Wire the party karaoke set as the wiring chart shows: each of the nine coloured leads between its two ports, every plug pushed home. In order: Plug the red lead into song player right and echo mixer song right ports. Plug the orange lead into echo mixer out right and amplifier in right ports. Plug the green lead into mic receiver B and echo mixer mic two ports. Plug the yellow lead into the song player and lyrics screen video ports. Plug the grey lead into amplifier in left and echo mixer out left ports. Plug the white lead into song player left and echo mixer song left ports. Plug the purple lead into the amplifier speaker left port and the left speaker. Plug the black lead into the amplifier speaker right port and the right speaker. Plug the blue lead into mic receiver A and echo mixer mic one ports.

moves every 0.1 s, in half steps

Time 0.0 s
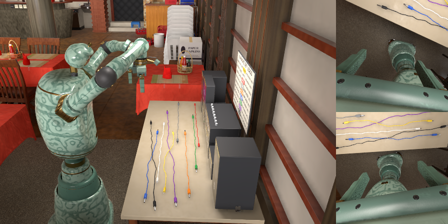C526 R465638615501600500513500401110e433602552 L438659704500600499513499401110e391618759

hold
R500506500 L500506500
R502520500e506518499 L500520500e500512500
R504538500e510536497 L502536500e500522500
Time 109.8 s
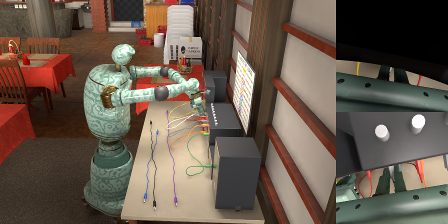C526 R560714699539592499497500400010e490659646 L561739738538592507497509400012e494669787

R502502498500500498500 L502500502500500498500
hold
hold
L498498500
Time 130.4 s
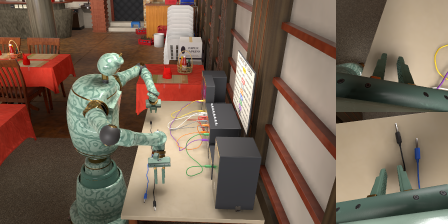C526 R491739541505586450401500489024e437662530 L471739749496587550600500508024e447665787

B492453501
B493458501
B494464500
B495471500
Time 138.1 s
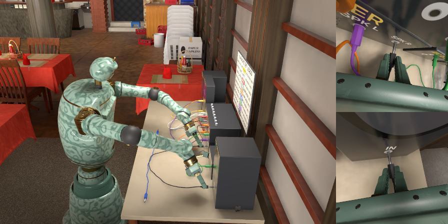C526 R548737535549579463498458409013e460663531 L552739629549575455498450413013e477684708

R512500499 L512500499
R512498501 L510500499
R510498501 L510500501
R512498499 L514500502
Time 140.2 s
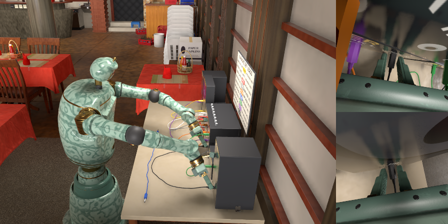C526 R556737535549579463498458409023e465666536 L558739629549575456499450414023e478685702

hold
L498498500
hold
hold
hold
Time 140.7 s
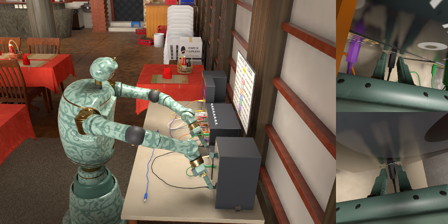C526 R555737535550579463498458409023e464666536 L558739629549575456499450414023e478685701

hold
hold
L498498500
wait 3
R487478509500502500500 L487480509
R472460517500506500500 L476456517502498500500
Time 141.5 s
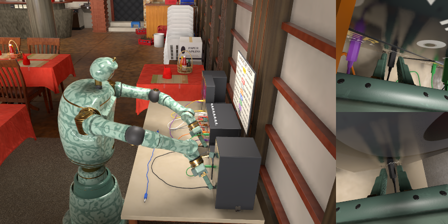C526 R554736536549579463497459409023e464665535 L557738629549575456499450414023e478684703

R456446519502514498500 L471426521504492500500
R446448514506524499500 L470408519506486501500
R441466505508532499500 L461412526508478501500
R437486501510536499500 L451422539510470501500e491432541
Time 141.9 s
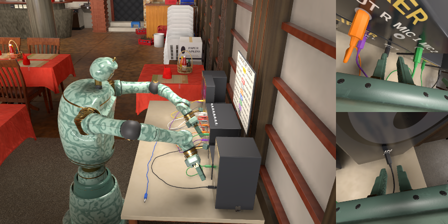C526 R544727538544579459483462409023e460656531 L551722634553576464507453412023e477672712

R436500497510536499500 L444440552512464503500e490440535
R436504495508536497500 L441450556514462504500
R436506495508536497500 L437462557513462506500
R436506495508536497500 L435468559511462505500
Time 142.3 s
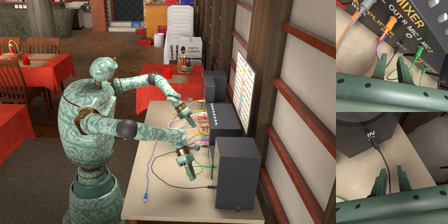C526 R531727538535582454460469414023e456653528 L539711645559580485531461413023e475660719

R436508495508538497500 L434476563511462507500
R436508495509538495500 L432482563513462508500
R436506495509536495500 L428490564513462508500
R436506495507536495500 L426496564511462509500
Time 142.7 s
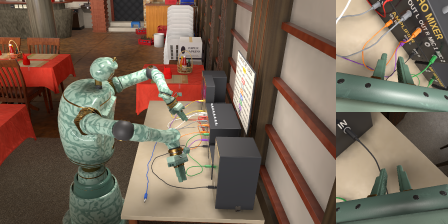C526 R518729537525584451438476426023e452653523 L525708658556582507555469422023e471650723

R436506497507536495500 L426500564511462509500
R438506497507536493500 L426504564511462509500
R438506495507536493500 L426510562509462511500
R438508495505536493500 L429516558509462511500
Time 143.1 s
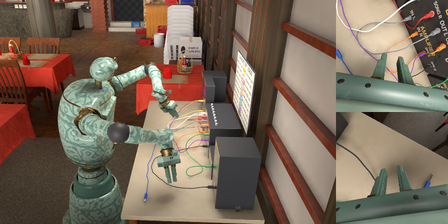C526 R506731536517585450420483443023e448653519 L511709671547584526575477438023e468645726

R438508497505536493500 L431526556509462513500
R440506497505536493500 L435534553509462513500
R438506495503536492500 L436544551507462513500
R438506495503536492500 L438552547507462513500
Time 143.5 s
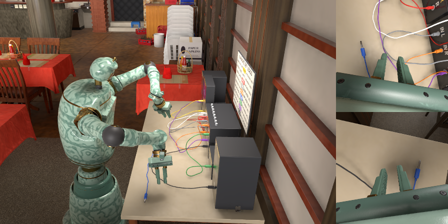C526 R493732535509586450407490465023e443655515 L498716683531586541590487459023e468646729

R438506497503536490500 L441560543505462513500
R440506497501536490500 L445564540505462513500
R442508497501534492500 L447564538503464512500
R448510496501530494500 L452562535503466510500
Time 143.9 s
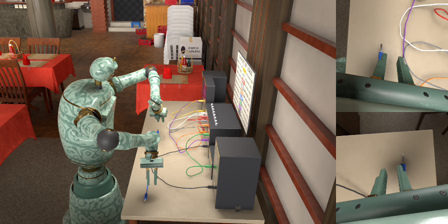C526 R480734534502586450401497490023e438657511 L487728691512587549599496484023e469654732

R460522497501524494500 L465558524501476508500e502552516
R476532499500518496500 L480550514499486506500
R490524499 L491532505500492502500
hold
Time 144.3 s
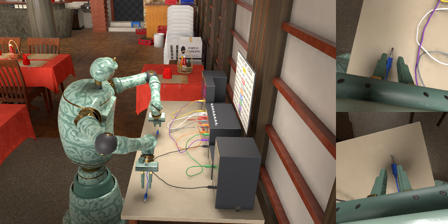C526 R475739534498587450400500503023e436660509 L482739695501587550600500497023e469663734

R498500500500500500500 L498500500500500500500
hold
hold
hold
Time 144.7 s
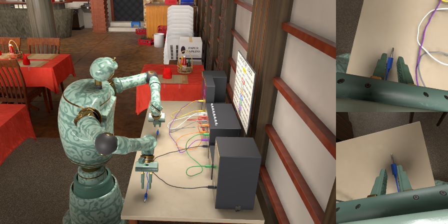C526 R475739534498587450400500503023e436660509 L482739695501586550600500497023e469663734

hold
L500498498
hold
L502500500
hold
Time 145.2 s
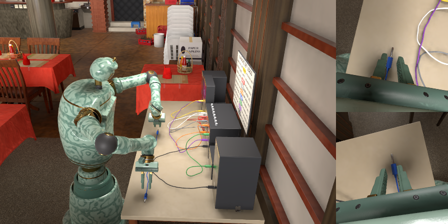C526 R475739534498587450400500503023e436660509 L482739695501587550600500497023e470663733

hold
hold
R498516496500502500500 L497516494500502500500
R497534492500504500500 L497536488500504500500
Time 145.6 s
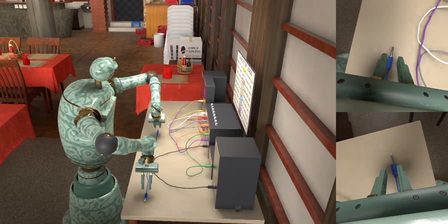C526 R475741533498587450400500504023e437661509 L482741694502587550600500496023e470664733

R495546493500504500500 L499546490500504500500
R496544496 L499546494
R498534498 L498538498
R498526500500500498500 L498528500
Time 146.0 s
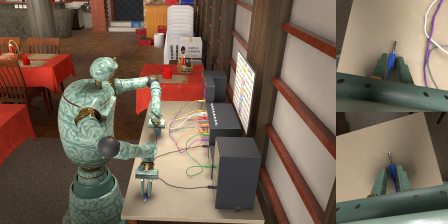C526 R474750532497587450400500506023e438665510 L482750693502586550600500495023e472670730

L498514500
R498504500
hold
R500502500
R500502500500500500477 L498502500500502500476
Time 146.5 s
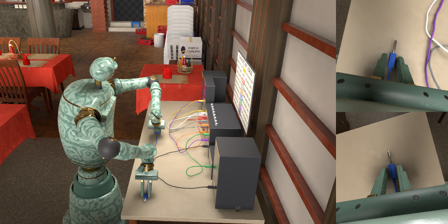C526 R474751533498587450400501506023e439666510 L482751693503586550600500495024e472671730

hold
hold
hold
hold
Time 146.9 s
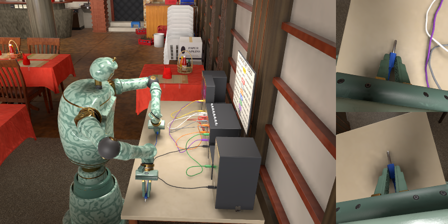C526 R475751533498587450400501506013e439666510 L482751693503586550600500494013e472671730

hold
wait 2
R500478502500496502500 L500478500500502500500
R504452504500492502500 L504454498498508500500
R522436521500482500500 L513430491498516496500
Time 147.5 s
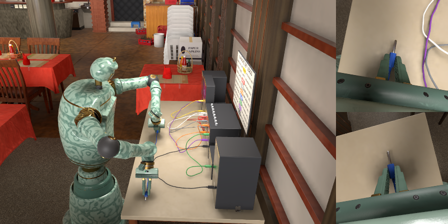C526 R475746533499587450400500503013e438664509 L482747693505587550600499492013e471668731

R538436537500472500500 L520420484499524494500
R555448551500466500500 L531420477499530494500
R564462558500464500500 L535426474499532494500
R565468562500462500500 L537430472499534492500
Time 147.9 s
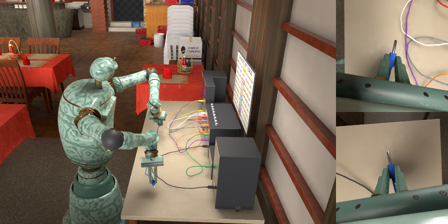C526 R485736542510586451402500480013e444657515 L488731688518587546596495472013e470655730

R567468564500460500500 L540430470499536492500e490460497
R565468564502462500500 L542436469497536494500e490466497
R565470564502462500500 L544442465497534494500
R565470562500462500500 L547448461495536491500
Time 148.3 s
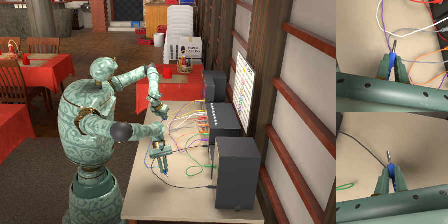C526 R499729556523587455411500454013e452653523 L496718682533586538585490449013e468647729

R565466564500460498500 L547452457495536491500
R565468566502462498500 L551464458495536493500
R565468566502462500500 L554472454495536493500
R565470564500462500500 L558480450493534493500
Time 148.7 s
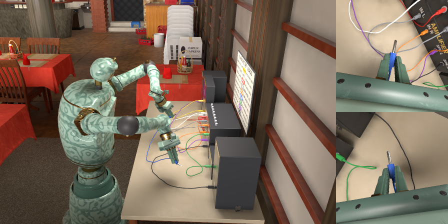C526 R513723569534587463427499432013e458650532 L507710672545585525569484429013e467644728

R563468564500460498500 L561486447493536493500
R561468563502462498500 L561492445493536495500
R563468566502462500500 L563496443493536495500
R565472566500460500500 L565498443491536495500
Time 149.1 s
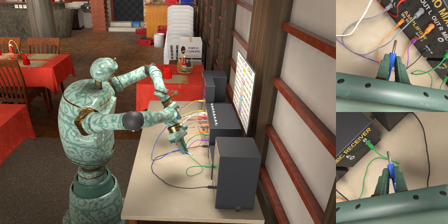C526 R526716582542587474448500414013e463648540 L520707661552585508548479415013e470647725

R563476566500460498500 L565498443491536495500
R559488561500462498500 L561494443491536495500
R556506559502462498500 L561492443493536495500
R551538550502462500500 L561492443492536497500
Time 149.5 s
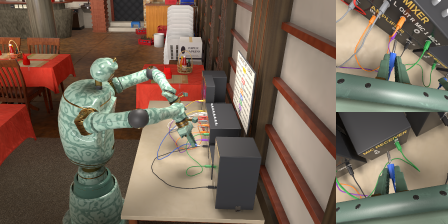C526 R539714596548587487474499403013e468651548 L533706649554583490525473407013e473652720

R544568541500466500500 L561496445490534499500
R529588528500474498500 L556512452490532499500
R516594514500480498500 L551530462492528497500
R505582505500486498500 L537544476494520497500
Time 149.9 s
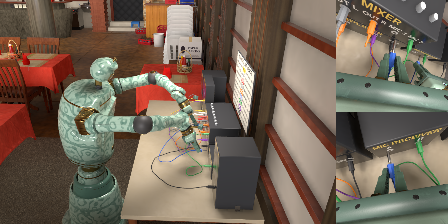C526 R546730602550587497494500400013e472662552 L545709639550582473503467406013e476660714

R502562500500492500500 L521544488496512500500
R498534498 L510530499
R498512498 L502512500
hold
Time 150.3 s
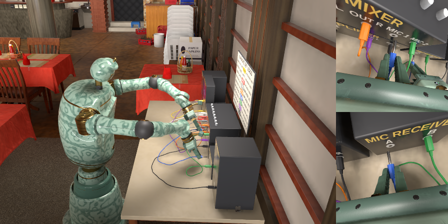C526 R546738602550587498498500400013e472667553 L548715637549581469498466406013e477665713

hold
hold
hold
L500498502
R502498496 L501500506
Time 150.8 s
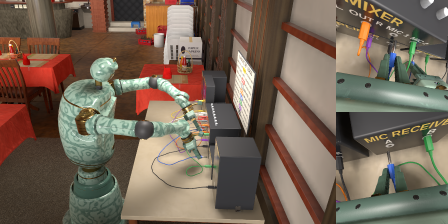C526 R546738602550587498498500400013e472667553 L548715637549581469498466406013e477665713

R505500493 L505500509
R507500493 L505502509
R507500495 L507500507
R508498497 L509500505
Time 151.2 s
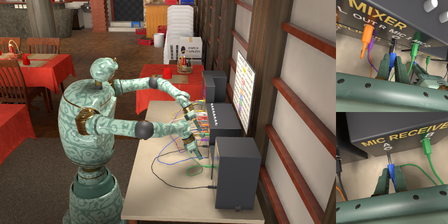C526 R548739601550587498498500400013e472668553 L549715639549582469498466406013e477665713

R510498499 L510498501500502498500
R510498499 L510498499
R510498499 L510498499
R510498499 L510498499
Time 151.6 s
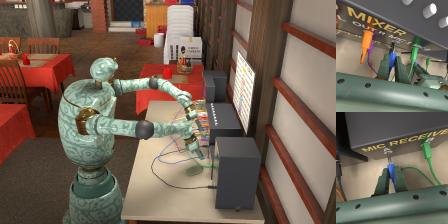C526 R550738601550587498497500400013e473669554 L552715639549581468497466406013e478666712

R510498499 L510498499
R510498501 L512498499
R512498501 L510498499
R514498500 L512498499
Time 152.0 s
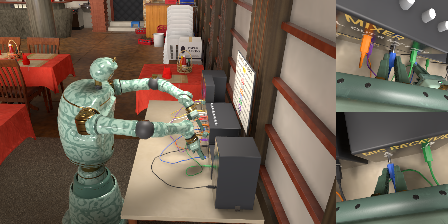C526 R552738601549587498497499400013e473669556 L553715639549582469497466406013e478666710

R516498500 L516500500
R514498500 L516500500
R512498499 L514498500
R518498500 L518500500
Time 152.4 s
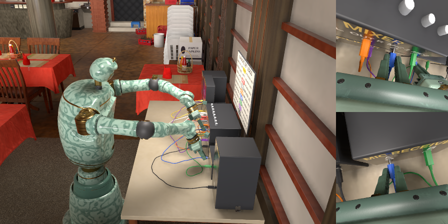C526 R554738600549587498497500400013e474670557 L555715639548582469497466406013e478667708

R520498500 L522500501
R524498499 L524500501
R528498499 L524500499
R529498497 L524500499
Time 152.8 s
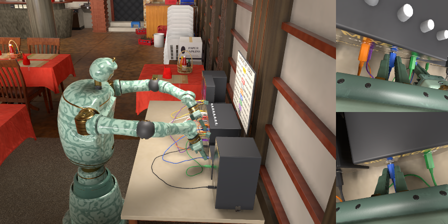C526 R556738600549587498497500400013e474671559 L557715639548582468497466406013e478667706

R520498498 L520500500
hold
L518500500500498496500
hold
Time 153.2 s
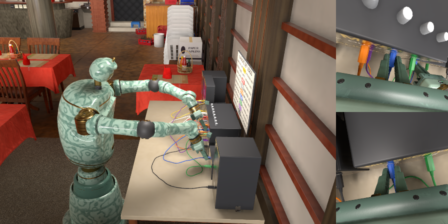C526 R557738600549587498497499400013e474672560 L558715638547582469497466406013e479668705

hold
R508498499 L508500501
R502498500500500496510 L502500500498500496511
R500498500 L500500500
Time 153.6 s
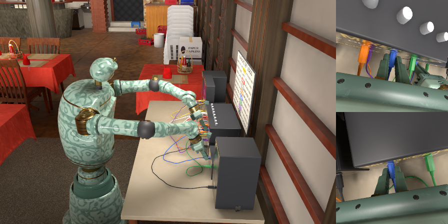C526 R557738600549587498497500400022e474671559 L558715639548582469497466406024e479667706

R498500500
R496500500500498500500
L498498502
hold
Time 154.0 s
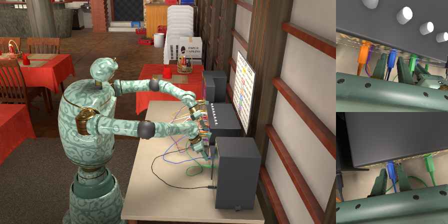C526 R557738600550587499498500400023e474671559 L558715638549581468497465406024e479667706

hold
hold
hold
hold
R490478501 L485482506
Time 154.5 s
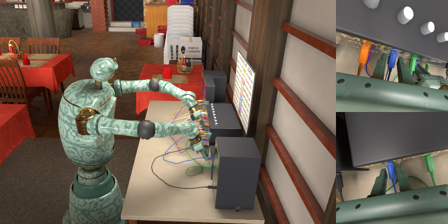C526 R557738600550587499498500400023e474671559 L558715639549581468497465406024e478667706

R482456502 L466466512502498498500
R476434501500500496500 L440462515504496496500
R472426501501500494500 L420470515506494497500
R464420500501502492500 L409476524511492493500
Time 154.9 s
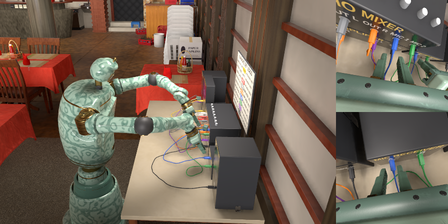C526 R551725601552585499498500400023e472663553 L545709642552581473499469405024e476660716

R454424501499502490540 L405478535515488492500e476460552
R439430501499500488540 L406480547517486490500e475458543
R428440500499500488540 L409480552519484488540
R422448499500500486520 L409484558523484489540
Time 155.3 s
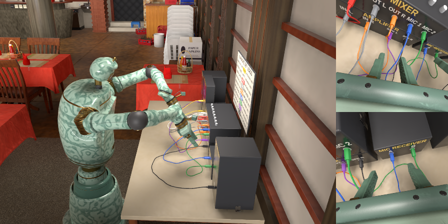C526 R538711601560580498497500400080e466651545 L526705652562578489507481402048e471651726

R422454499500500486500 L411484558523484491540
R424456499500500486500 L415484555523484491517
R430460500499500488500 L422484551523486491500
R442466499501500490500 L437486543519490494500
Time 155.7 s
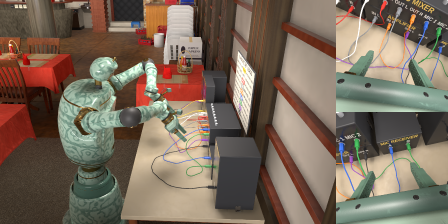C526 R523703601568574498498500400080e460643538 L510701664568573507515496401080e465640729

R456476501501500492500 L452490533515492496500
R474486501 L474496519
L489498507
L498500502502498500500
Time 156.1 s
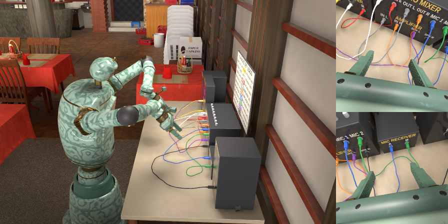C526 R518700600570572499498500400080e457641536 L505700667569572512518500402080e463636729

hold
hold
hold
hold
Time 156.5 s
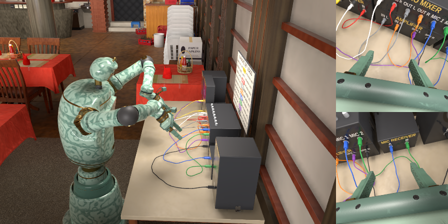C526 R518700601569572498498500400080e457641536 L505701667569572513518500402080e463636728

hold
hold
hold
hold
